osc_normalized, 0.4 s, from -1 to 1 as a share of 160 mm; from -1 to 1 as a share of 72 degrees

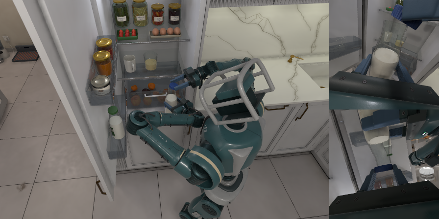R 386 -69 449, 52 81 -26, -84 54 0, 47. L 393 -52 341, 95 -27 -17, -27 -96 0, 65. Camera -93 624 1145, 43 -54 -72, -78 -62 0

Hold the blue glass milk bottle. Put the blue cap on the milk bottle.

[0.040, 0.068, -0.019, 0.015, -0.010, 0.000, 0.33, 0.000, 0.000, 0.000, 0.000, 0.000, 0.000, 0.01]
